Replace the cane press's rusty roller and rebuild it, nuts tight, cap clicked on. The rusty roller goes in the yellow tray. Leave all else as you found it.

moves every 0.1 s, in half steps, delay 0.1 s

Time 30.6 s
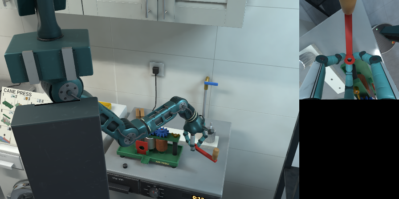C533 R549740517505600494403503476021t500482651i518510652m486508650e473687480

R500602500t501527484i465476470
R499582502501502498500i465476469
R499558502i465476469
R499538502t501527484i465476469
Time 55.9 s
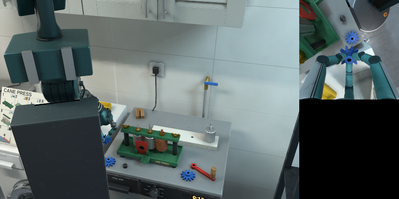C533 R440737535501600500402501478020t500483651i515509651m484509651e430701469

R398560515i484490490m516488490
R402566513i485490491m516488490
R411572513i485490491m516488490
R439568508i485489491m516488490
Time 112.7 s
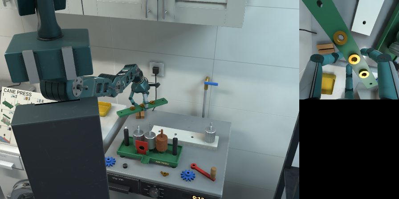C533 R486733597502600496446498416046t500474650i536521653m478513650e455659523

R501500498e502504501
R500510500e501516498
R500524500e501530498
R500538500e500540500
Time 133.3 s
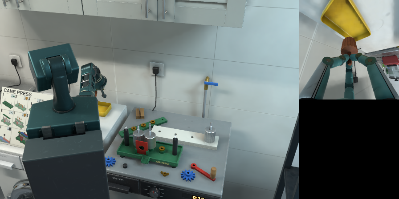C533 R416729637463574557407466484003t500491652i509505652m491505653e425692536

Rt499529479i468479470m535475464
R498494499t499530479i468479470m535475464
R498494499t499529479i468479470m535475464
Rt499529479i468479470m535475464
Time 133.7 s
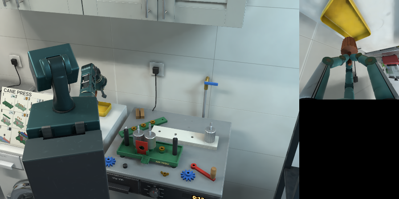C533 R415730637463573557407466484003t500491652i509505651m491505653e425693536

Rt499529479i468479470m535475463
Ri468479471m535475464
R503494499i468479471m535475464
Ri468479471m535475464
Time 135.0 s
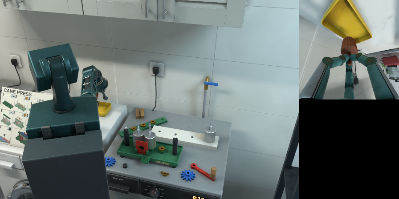C533 R417735637463573557407466484003t500491652i509505651m491505653e426696535

R501530498t499529479i468479471m535475463
R505528491t499529480i468479471m535475463
R509526484t499529480i468479471m535475463
R516526475t499529480i468479471m535475463
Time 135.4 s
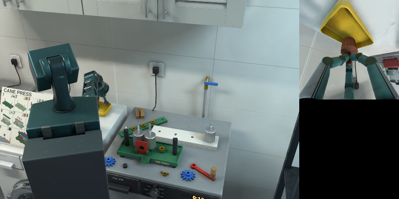C533 R418742636463573557407466484003t500491652i509505651m491505653e427701534

R519524469t499529479i468479471m535475463
R522528469t499529479i468479471m535475463
R519532469t499529480i468479471m535475464
R516538475t499529479i468479471m535475464
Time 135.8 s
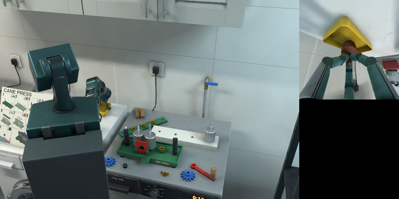C533 R421746631463572558407466484003t500491652i510506652m492505652e429710530

R512546477t499530479i468479470m534476465
R508544486t499531478i467479470m533476467
R499536493t499530479i467479470m533476468
Rt499531478i467478469m533476468
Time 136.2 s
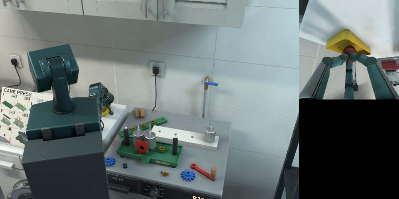C533 R425751627462571560408465483004t500490653i510506652m492504651e431719525

Rt499531478i467478469m533476468
Rt499530479i468479470m532478470
R496520500491498495500t500516491i483488488m517487488
R497518501t500499500i499500500m501500500
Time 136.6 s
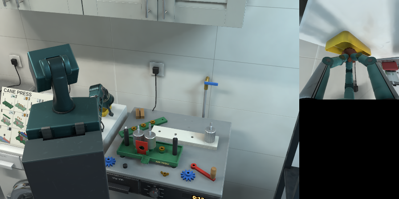C533 R424752627462571560408465483004t500490653i511506653m492504651e431719525

R497514501i501500500m499500500
Rt500499499i500500499m498501500
R497500501t500499499i500500498m497502500
R501496498t500498499i501500498m496502500
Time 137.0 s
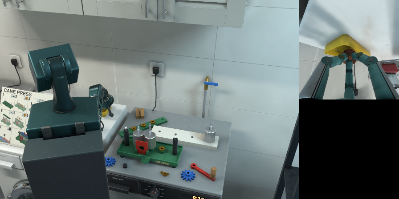C533 R424754627463573557407466483009t500487653i514508654m492505651e430718526

R506486494t500491499i506503499m491505501
R508476489t500486500i511506500m487507502
R509468487t500489500i508505500
R510464485i505503500
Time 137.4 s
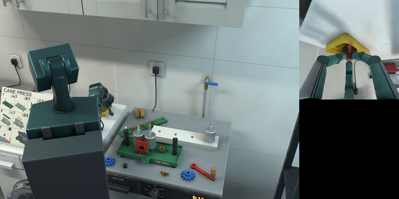C533 R425751626463573557407466483024t500479652i518510652m484509652e430718526

R526458478498500499500
R548454467497500496500
R573456458495500493500
R588466455493498492500
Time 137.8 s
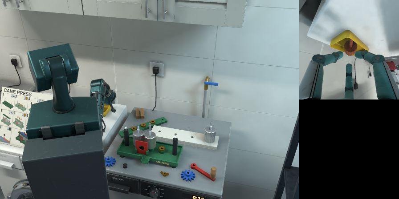C533 R430743621464574557407468484036t500473652i523513652m478513653e433720525

R598478453491498491500
R602486455492498489500
R604488456492498486500
R601488457490498485500
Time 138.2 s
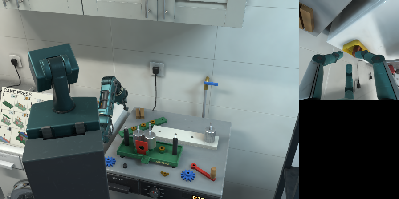C533 R449738612469579553405473484036t500473652i523513652m478513653e442722523

R601488457490500485500
R603490458490500485500
R603490458490498485500
R601490457488498484500
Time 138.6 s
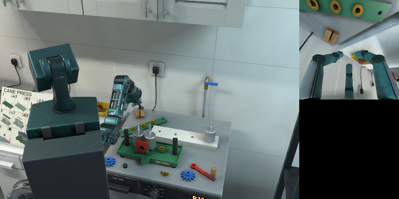C533 R471735603477585547403482485036t500473652i523513652m478513653e452721521

R602488455488498484500
R602488455489500483500
R601490457489500483500
R603490458489498483500
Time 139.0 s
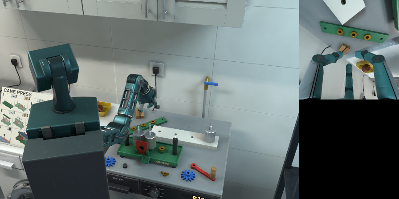C533 R492733593486591540402491485036t500473652i523513652m478513653e461718519

R604488456489498483500
R604488456489498483500
R601490457489500483500
R601490457490500485500
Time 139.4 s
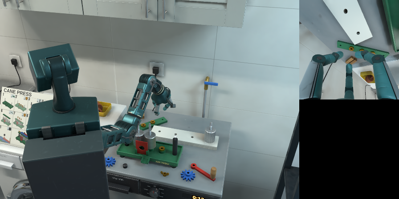C533 R513731584497595532401502484036t500473652i523513652m478513653e470715517

R601490457490500485500
R602488455491498484500
R602490455491498484500
R602490455492498486500
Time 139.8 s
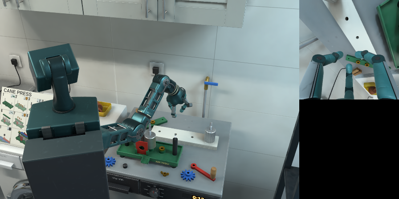C533 R535729575506597525402511483036t500473652i523513652m478513653e479710514

R601490457492500486500
R601488457493500487500
R600490459493500487500
R601490457494500490500
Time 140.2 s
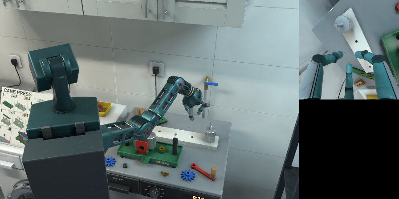C533 R558727565516597518404519481036t500473652i523513652m478513653e491701509

R584492464495500493500
R560492473498500495500
R529496489500498496500
R511498497
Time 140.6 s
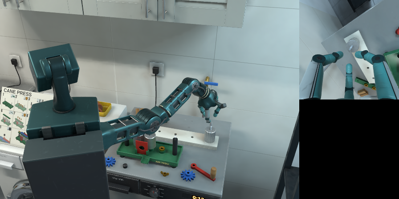C533 R574726558520597515405523480036t500473652i523513652m478513653e497692506

hold
hold
hold
hold
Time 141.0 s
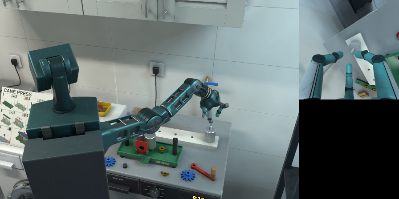C533 R575726558521597516405524479036t500473652i523513652m478513653e497692505

hold
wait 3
R497502501
hold
hold
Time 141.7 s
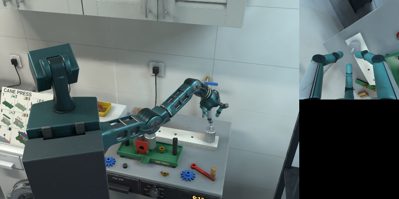C533 R574726558521597516405524479036t500473652i523513652m478513653e497692505

R500498500
Rm501499500
R499512502t500505500i496498500m505497500
R500532504500502500500
R500544504t500505500i496498500m505497500
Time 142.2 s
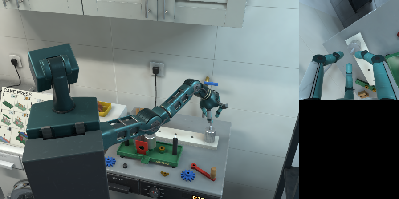C533 R574729559521597515405524480030t500477652i521512652m481511653e496693506

R501544503t500505500i496498500m505497500
R500542500t500505500i496498500m505497500
R500538500t500505500i496498500m505497500
R500526500t500505500i496498500m505497500
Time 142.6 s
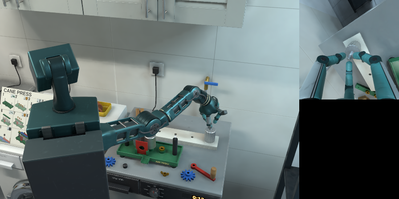C533 R574736559521597515405524480020t500482652i517510652m486508653e496696505

Rt500505500i496498500m505497499
Rt500505500i496498500m505497499
Rt500505500i496498500m505497500
R501500498t500501500i496498500m501500500
